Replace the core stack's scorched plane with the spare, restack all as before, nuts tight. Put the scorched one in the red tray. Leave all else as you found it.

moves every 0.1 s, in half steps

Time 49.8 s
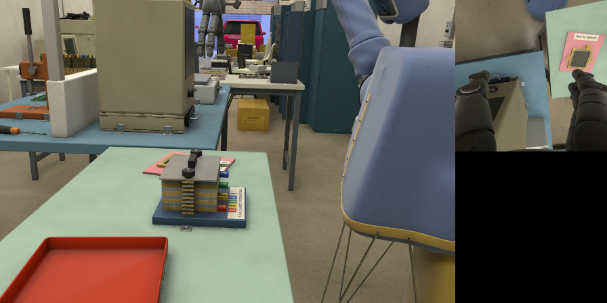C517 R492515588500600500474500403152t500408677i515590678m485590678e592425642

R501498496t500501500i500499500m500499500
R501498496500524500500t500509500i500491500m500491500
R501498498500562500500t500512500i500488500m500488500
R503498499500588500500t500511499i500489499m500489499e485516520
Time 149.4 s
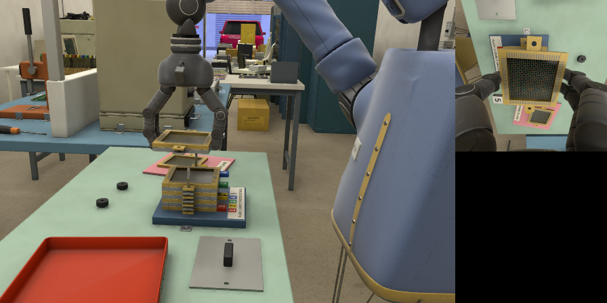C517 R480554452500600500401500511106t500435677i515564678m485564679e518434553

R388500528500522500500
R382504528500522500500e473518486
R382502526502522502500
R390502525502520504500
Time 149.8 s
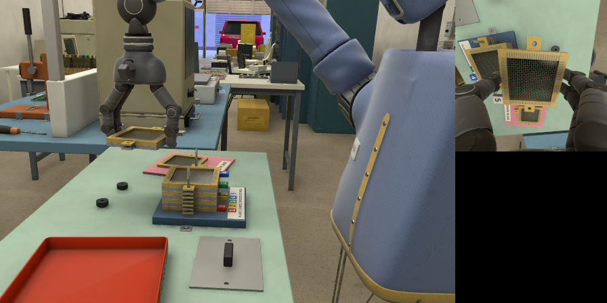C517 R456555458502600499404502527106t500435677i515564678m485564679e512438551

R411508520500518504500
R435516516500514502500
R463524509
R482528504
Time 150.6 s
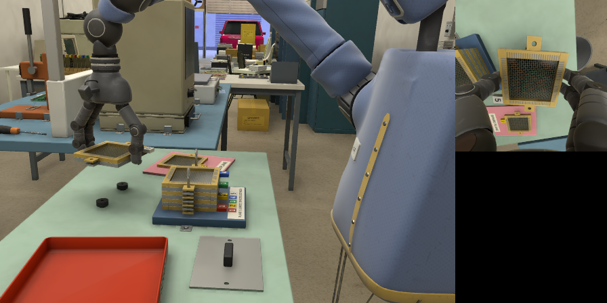C517 R440567462501600500407501536106t500435677i515564678m485564679e502446549

R502544498
R502544498
R502544498e480520498
R502542498
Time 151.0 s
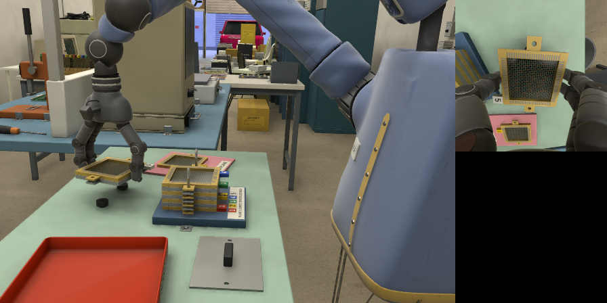C517 R440577462501600500407501536106t500435677i515564678m485564679e498451549

R502534498
R504526500
R502514500
hold
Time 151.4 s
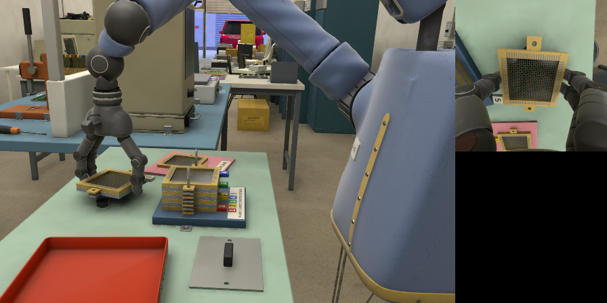C517 R440584462501600500407501536106t500435677i515564678m485564679e495453549

hold
hold
hold
R502506498500500502500
R502516498
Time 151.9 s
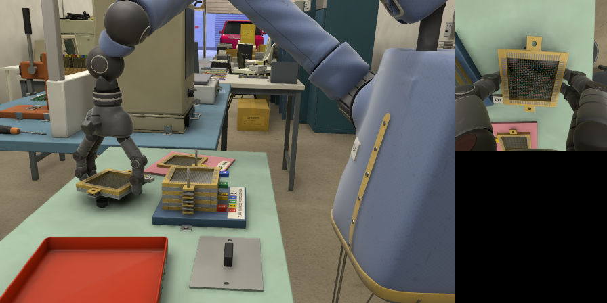C517 R440584462500600499407500536106t500435677i515564678m485564679e495454549

R502518500
R500512500
R502506498
R502500498
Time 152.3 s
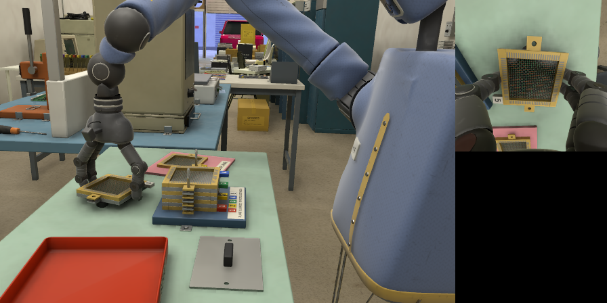C517 R440587462500600499407500536106t500435677i515564678m485564679e494455549

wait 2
Rt500517500i500486500m500486500
Rt500501500i500500501m500500501
Rt500499500i500502500m500502500
R502500498502500500500t500498500i500503500m500503500
Rt500497500i500503500m500503500
Rt500491500i500508500m500508500
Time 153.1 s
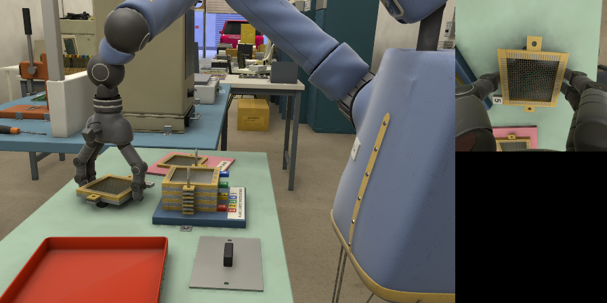C517 R439587462500600500407500536113t500432677i515568679m485568679e494455549

Rt500491500
Rt500494499i500504499m500504499
hold
hold
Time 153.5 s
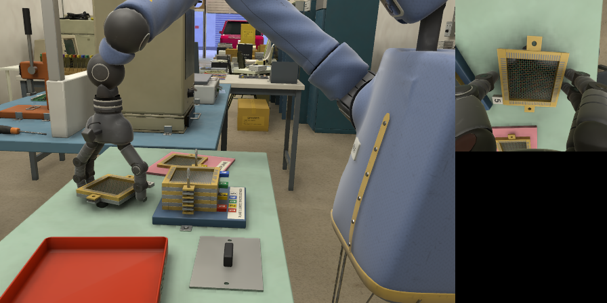C517 R439587462500600500407500536127t500424676i515574678m485574678e494455549

Ri500501500m500501500
Rt500501500
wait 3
R502484498
R502466498498500500500
R504438498498496500500
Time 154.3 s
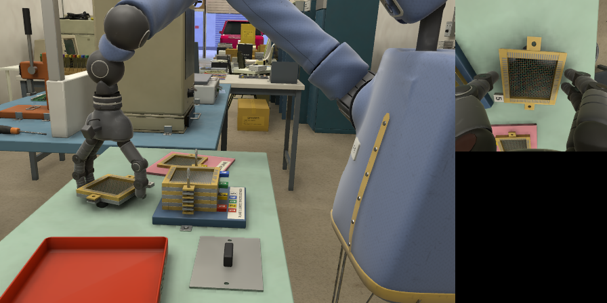C517 R439585462500600500407500536128t500425676i515575678m485575678e495454549

R504416500500492500500
R502392498502490500500
R504384498500488500500e551444490
R517398492500488500500e549450492
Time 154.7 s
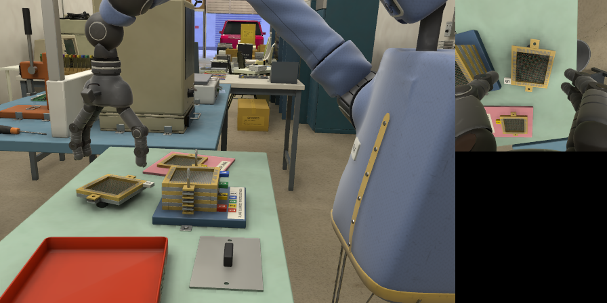C517 R440564462500600499404500530128t500425676i515575678m485575678e504444549

R539422487502490500500
R570458474502488500500
R597484460500488500500
R615496454500488500500
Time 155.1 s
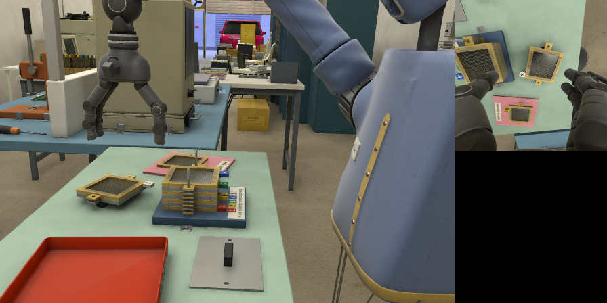C517 R453554458499600499402499521128t500425676i515575678m485575678e512437550

R621498454500488498500e518486502
R623498453500486498500e518486498
R617502456500486498500e512490497
R593520464500488498500e496502494
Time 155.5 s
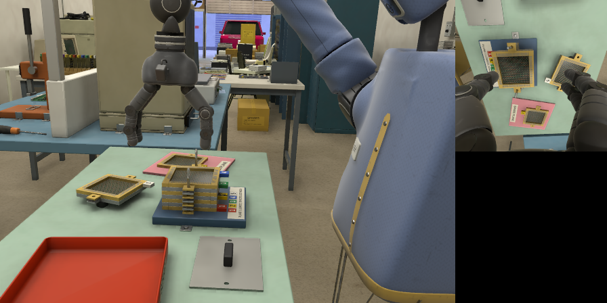C517 R477554449499600500401499512128t500425676i515575678m485575678e517433549

R564542472500490498500e479514492
R533562483500490498500e465526491
R511570493500492498500e459530493
R504562500e462530497
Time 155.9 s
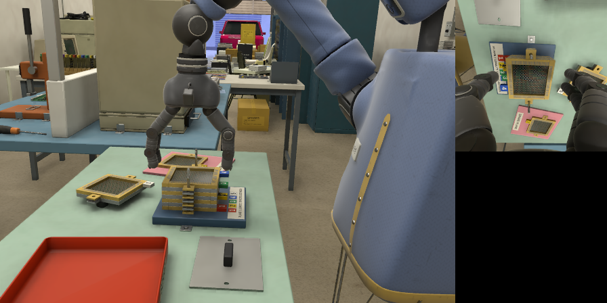C517 R486566445499600500400499505128t500425676i515575678m485575678e511437546

R502550498e468526499
R504536498e476520500
R504524498e482514500
R502512498e488510503
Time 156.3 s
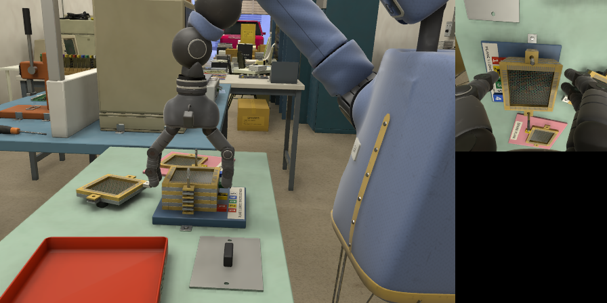C517 R486574445500600500400500505128t500425676i515575678m485575678e506441545

R502506498e494506503
Re496504504
hold
hold
hold
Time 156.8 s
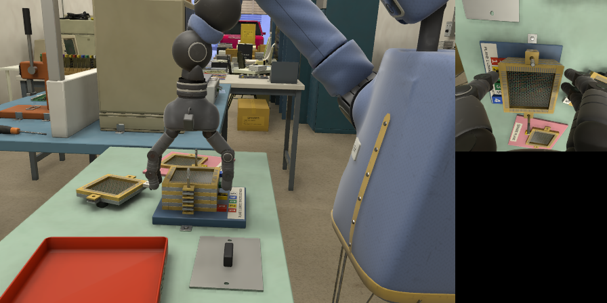C517 R486575445500600500400500505128t500425676i515575678m485575678e506441545

R502498498500498500500t500509501i500491500m500492500
R504498498t500512501i500488500m500488500
Ri500488500m500488500
Rt500506500i500495500m500495500
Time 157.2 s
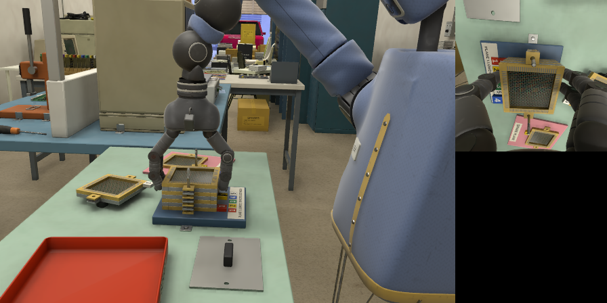C517 R486575445500600500400500504110t500433677i515565678m485565678e506441545

Rt500499501i500496501m500496501
Rt500513501i500486501m500487501
R502498498500500500500t500527500i500476500m500477500
Rt500531499i500475500m500475500
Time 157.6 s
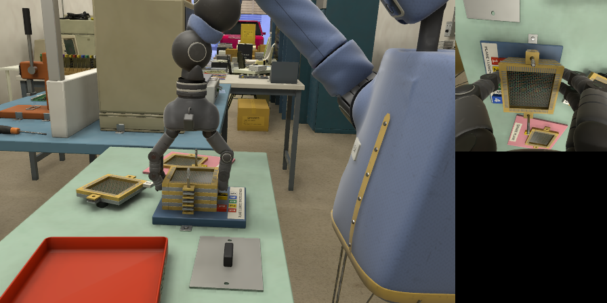C517 R486575445500600500400500504107t500434677i515563678m485563678e506441545

R504496498t500534497i500471498m500472498
R504484498500500500500t500535497m500472498
R502470498t500534497i500471498
R504454498
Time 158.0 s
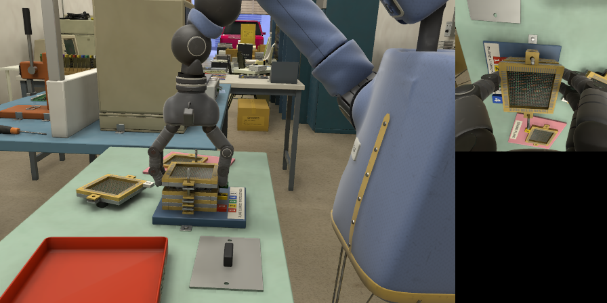C517 R486572445500600499400500504106t500434677i515563678m485563678e507440546

R504444498t500533497i500472498e529478512
R504440498t500532498m500473499e533474509
R502442498t500531498i500473499m500474499e531478509
R492444501500506500500t500530498i500474499e525482510
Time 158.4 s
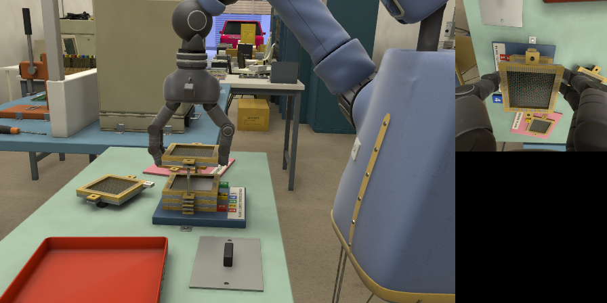C517 R486560445500600499400500504106t500434677i515563678m485563678e513435548

R478448504500512500500t500529499m500475499e519488508
R447464513502514500500i500475499m500476499e504498504
R417484517502516500500t500528499e488510497
R395498521500520500500e477516494
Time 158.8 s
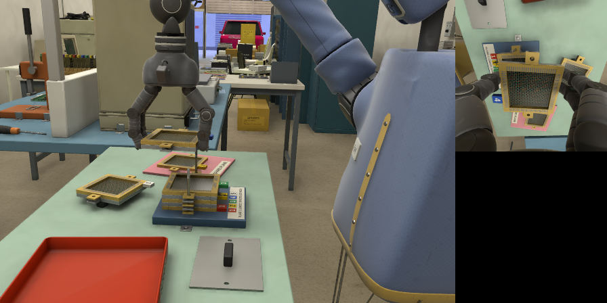C517 R473554448501600499401501515107t500434677i515563678m485563678e515435549

R388502526500520500500e473518490
R388502528502520500500e471520486
R390504525502520502500e470520480
R400504523500518504500t500527499i500476499m500477499e472518480
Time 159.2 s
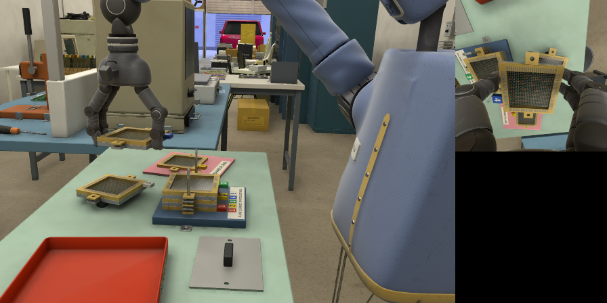C517 R452555453502600499404502528107t500434677i515563678m485563678e509439546

R413506519500516504500
R441512513502512502500
R464520505502506502500i500477499m500478499
R484528499t500527499i500478499
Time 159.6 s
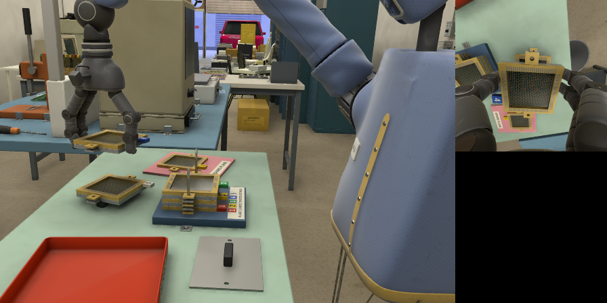C517 R437559457501600499407501536107t500434677i515563678m485563678e504442543

R494534501t500526499m500479499
R500538500
R502540498
R504542498t500525500i500480500m500480500
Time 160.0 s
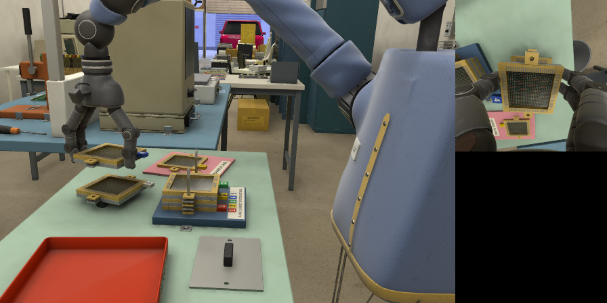C517 R437568457501600499407501536107t500433677i515562678m485562678e500446544

R502540498t500524500m500481500
R502540498i500481500m500482500
R502540498
R502534498
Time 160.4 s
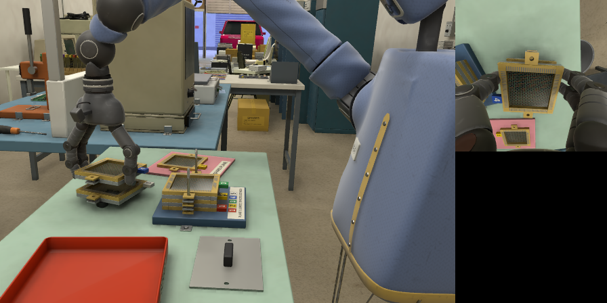C517 R437577457501600500407501536107t500433677i515562678m485562678e496450544

R502524498
hold
hold
R502496498
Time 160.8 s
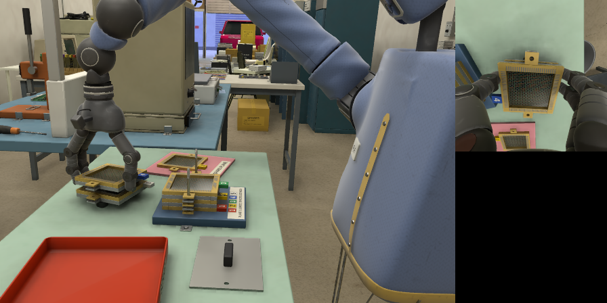C517 R437580457500600499407501536107t500433677i515562678m485562678e495452544

hold
R502500500
R502506500
R502512502
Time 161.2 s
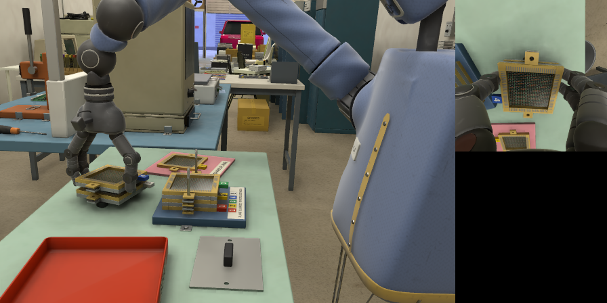C517 R437581457501600499407501536107t500433677i515562678m485562678e494453544

R502514502502502502500
R502510500
R502504498500500500500
hold
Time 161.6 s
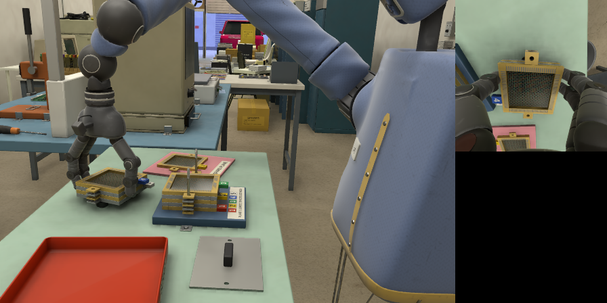C517 R437583457500600500407500537107t500433677i515562678m485562678e494454544

R502502498
hold
Rt500518500i500486500m500486500
Rt500506500i500495500m500495500
Rt500499500i500501500m500501500
Rt500498500i500502500m500502500
Rt500497500i500503500m500503500
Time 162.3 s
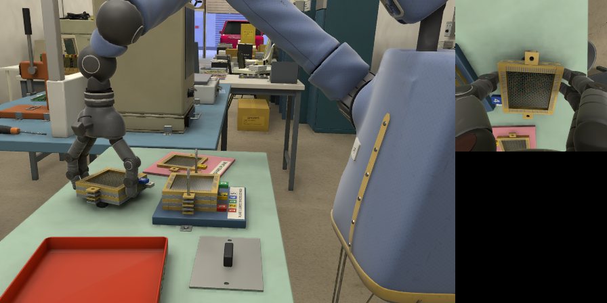C517 R437583457500600500407500536112t500430676i515564678m485565678e493454544

Rt500496500i500504500m500504500
Rt500492500i500510500m500510500
Rt500494500m500508500
Rt500497500
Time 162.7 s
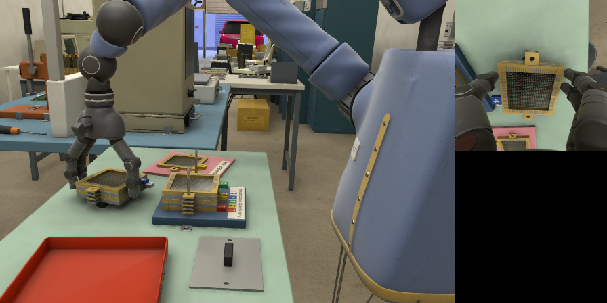C517 R437583457500600500407500536128t500423676i515574678m485573678e493454544

hold
Rt500501500
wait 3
R502484498
R502466498
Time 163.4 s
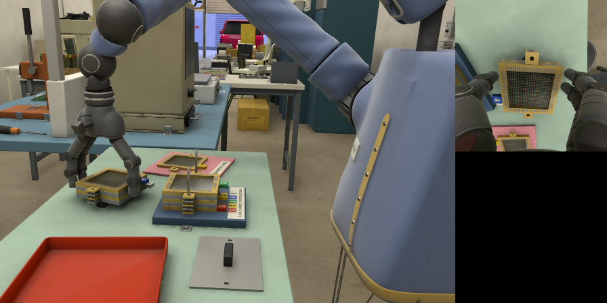C517 R437582457500600500407500536127t500424676i515574678m485574678e494454544

R504440498500496502500e526468498
R504418498500492502500
R506400497500490500500
R512398499500488500500
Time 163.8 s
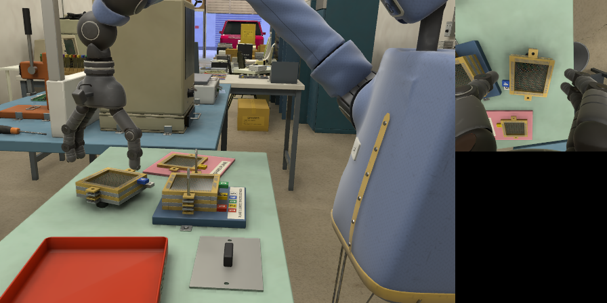C517 R437565457500600499405500531127t500424676i515574678m485574678e501445544

R540422499502488500500
R572452500502488500500
R602478499500488500500
R620488500500488498500e542482543
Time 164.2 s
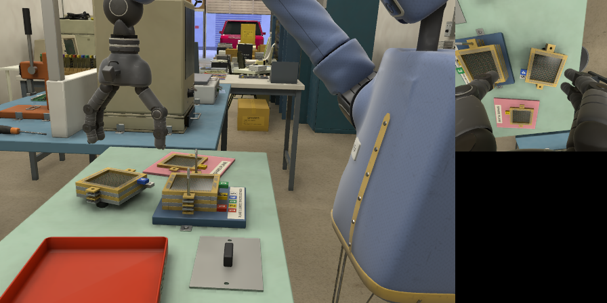C517 R453556458499600499403499522128t500424676i515575678m485574678e510438549

R628492499500486498500e542482541
R628492499502486498500e539484539
R620496500500488498500e531490537
R606508499500488498500
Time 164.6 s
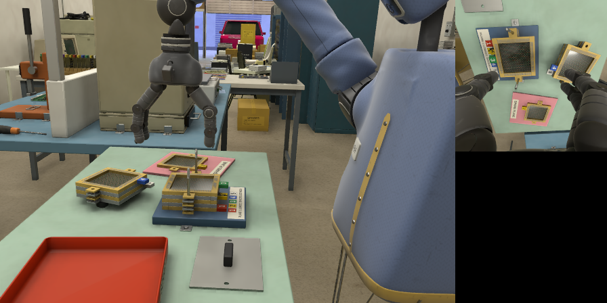C517 R479555458498600500401499513128t500424676i515575678m485574678e520434557

R572536498500488498500
R540566499500488496500
R516580497500490496500e455532494
R506576497500492498500e457530490
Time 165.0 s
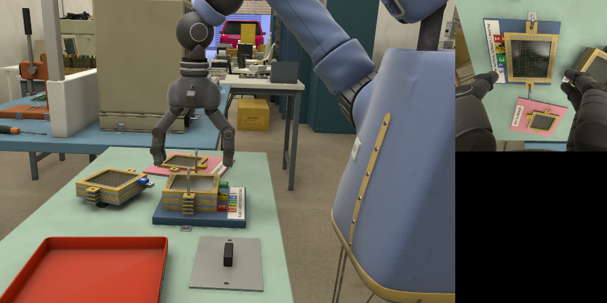C517 R486566458500600500400500506128t500424676i515575678m485574678e515438558

R502560498e463528491
R504548498
R504534498
R502524498
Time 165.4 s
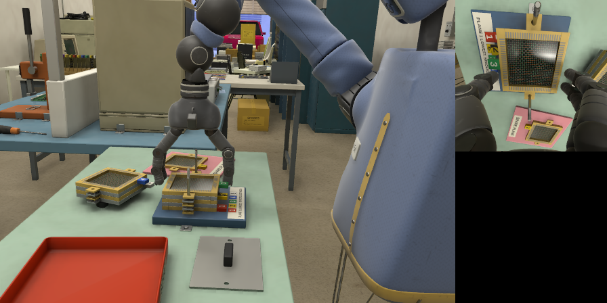C517 R486578458500600500400500504128t500424676i515575678m485574678e509442556

R500512498
R500506498
hold
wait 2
R504498498t500509500i500491500m500492500
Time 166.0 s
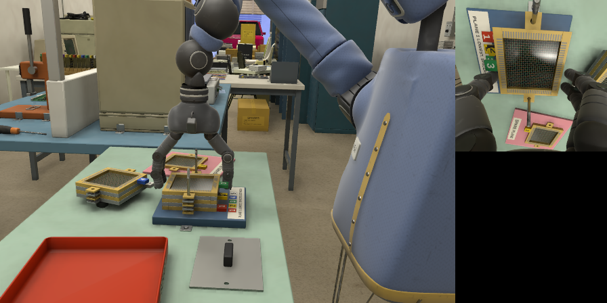C517 R486580458500600499400500504128t500424676i515575678m485574678e507444556

R506496496502498500500t500512500i500487500m500488500
Rt500511500i500487500m500488500
Rt500506500i500494500m500495500
R502498498t500506502i500492501m500492501
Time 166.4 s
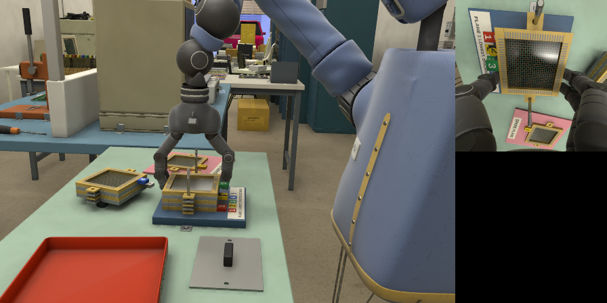C517 R487580458500600500400500503110t500433676i515565678m485565678e507443555

Rt500519502i500482501m500483501
Rt500531500i500474500m500474500
hold
R504498498t500535497i500471498m500471498
R504486498
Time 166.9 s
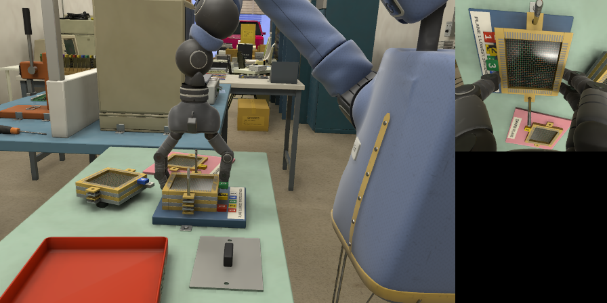C517 R487579458501600500400501503107t500434677i515563678m485563678e507443555

R504472498t500534497
R504456498
R504448498e531480513
R504444498t500531498i500472499m500472499e533478513
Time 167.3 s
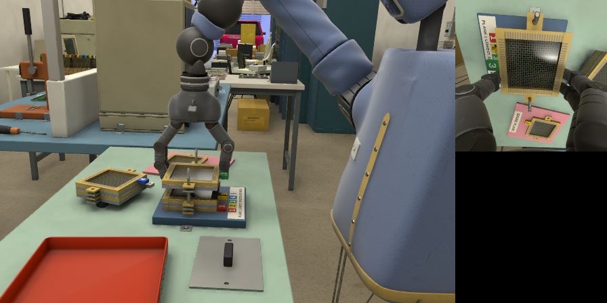C517 R487574458500600500400500504106t500434677i515563678m485563678e512440557

R504444498500500500500t500530498i500473499m500473499e531480513
R504444498m500474499e529480512
R502446498500502500500t500529498i500474499e527482510
R490444499500506500500e525484508
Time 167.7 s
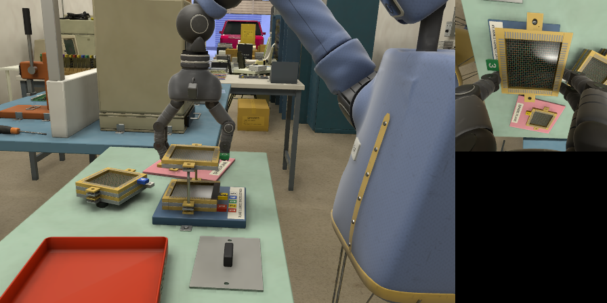C517 R486561458500600500400500504107t500434677i515563678m485563678e519435558

R472446500500512500500m500475499
R436464503500518500500
R404486508500522500500t500528499i500476499m500477499
R380500510500522500500e466518477
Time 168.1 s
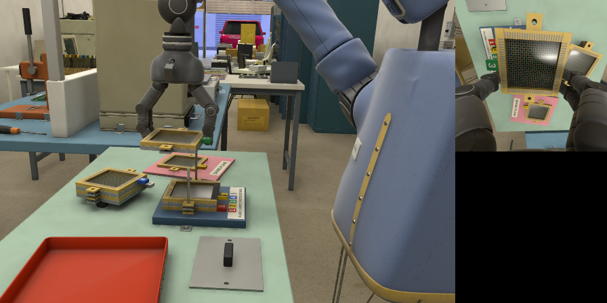C517 R474554459500600500401500516107t500434677i515563678m485563678e518435558

R374502511500522500500t500527499i500477499e463516469
R378502510502522502500m500478499
R386502510502522504500t500526499
R412510507500518504500i500478499
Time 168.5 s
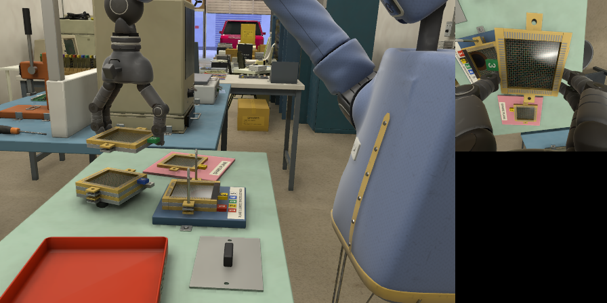C517 R449555461501600500405501531107t500433677i515562678m485562678e511439550

R440518505500512504500
R468526503500506502500t500525500i500480500m500480500
R486532499500502502500m500481500
R496538498t500524500i500481500
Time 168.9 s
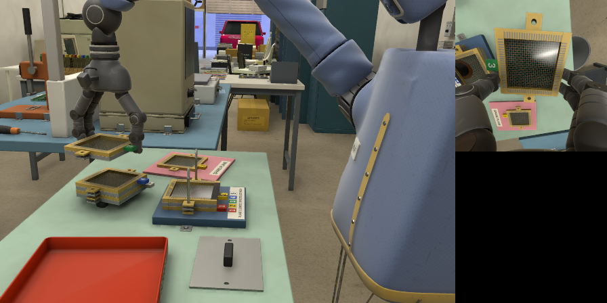C517 R439561462501600500407501536107t500433677i515562678m485562678e505443548

R500544498
R502544498
R502544498e480522502
R502538498
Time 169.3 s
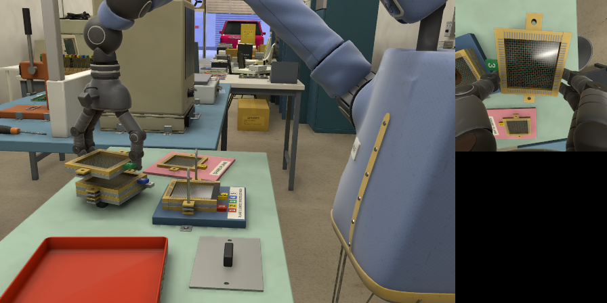C517 R439569462500600500407500537107t500433677i515562678m485562678e501447549

R502528498
R502512498
hold
hold
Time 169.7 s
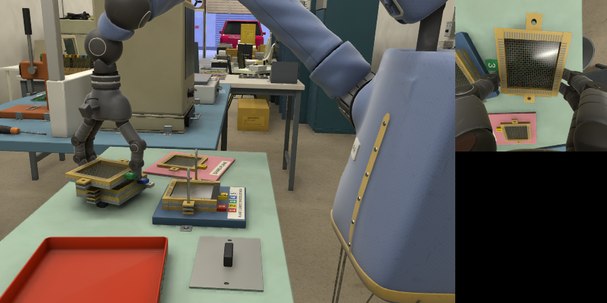C517 R439575462500600500407500536107t500433677i515562678m485562678e499449549

hold
R502508498
R500518500
R500518500
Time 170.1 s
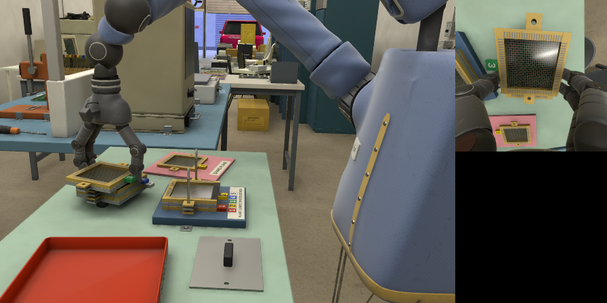C517 R439578463500600500407500536107t500433677i515562678m485562678e498450549

R500512500
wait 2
R502500498t500518500i500486500m500486500
Rt500506500i500495500m500495500
Rt500499500i500501500m500501500
